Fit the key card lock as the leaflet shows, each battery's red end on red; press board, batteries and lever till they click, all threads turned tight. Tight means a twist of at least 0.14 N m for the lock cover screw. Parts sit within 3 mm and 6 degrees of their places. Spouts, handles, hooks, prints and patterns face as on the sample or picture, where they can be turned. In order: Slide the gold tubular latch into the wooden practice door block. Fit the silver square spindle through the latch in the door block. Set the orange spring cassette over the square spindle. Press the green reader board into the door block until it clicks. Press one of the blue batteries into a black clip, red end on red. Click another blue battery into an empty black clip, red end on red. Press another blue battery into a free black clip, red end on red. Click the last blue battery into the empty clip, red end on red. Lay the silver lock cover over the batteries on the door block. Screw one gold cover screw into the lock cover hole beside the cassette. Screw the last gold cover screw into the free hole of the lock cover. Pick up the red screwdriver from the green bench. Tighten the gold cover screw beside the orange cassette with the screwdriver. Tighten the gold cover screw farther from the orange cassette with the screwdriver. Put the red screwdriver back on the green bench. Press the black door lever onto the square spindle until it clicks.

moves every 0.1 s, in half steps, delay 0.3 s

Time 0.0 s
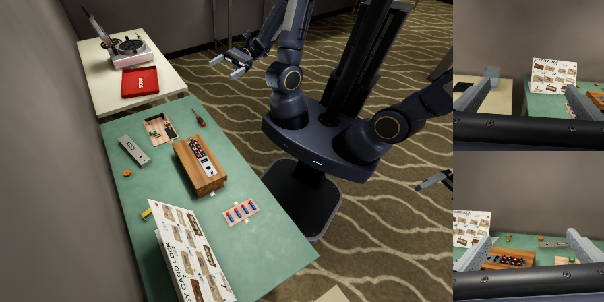C550 R490615450426507433432495573110e564541474 L612613301408507462462494592110e652540356

hold
B500496501
B500484503
B500468506
B500454508
B500445510
B500440510
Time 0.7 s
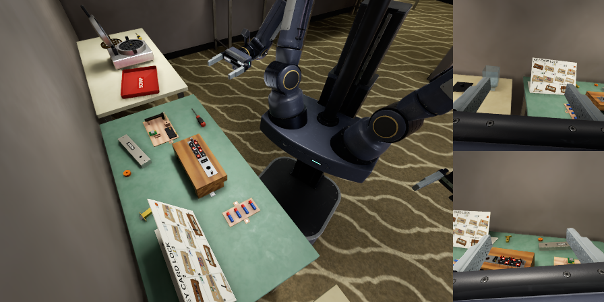C550 R488615452427507432432495573110e562541476 L610614303408507462462493592110e650540358

B500441511
B500447510
B500457508
B500471505
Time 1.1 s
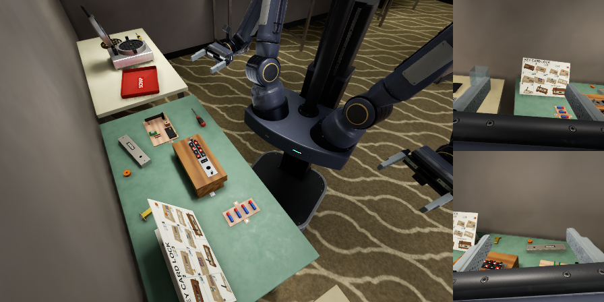C550 R469615464429507430430495571110e544541489 L595613319409507460459494591110e636540373

B500488502
hold
hold
hold
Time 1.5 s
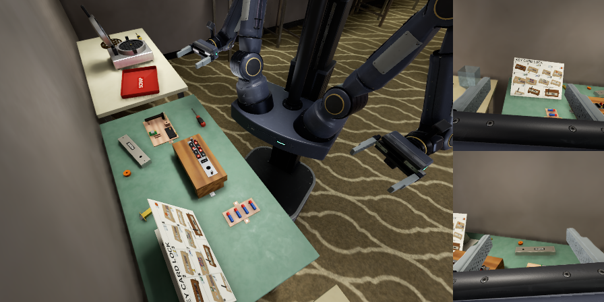C550 R455616472430507429428495570110e528541499 L585613329410507457457494590110e623540386

hold
hold
hold
hold
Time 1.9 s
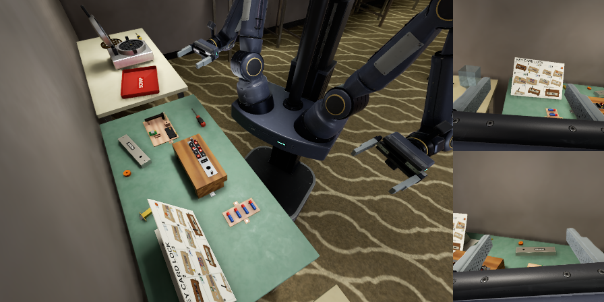C550 R456615471430507429428495570110e528541499 L586613328410507458457494590110e623540386

R496502485502496499460
R491504467506490498460
R486508438512480499460
R481512414516470498460
R479516398520460497472
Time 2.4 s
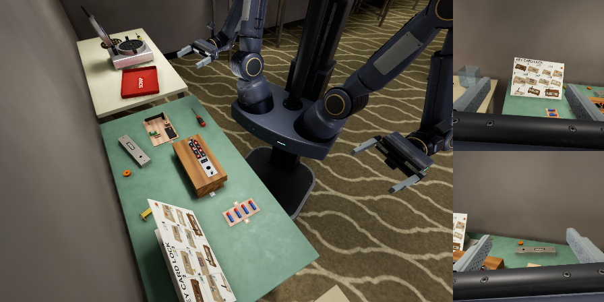C550 R456615470431507428428495569110e527541499 L586613329410507458457494590110e623540386

R480520392526452497500
R480522392529448501500
R482522393530444503500
R483524397533442506500
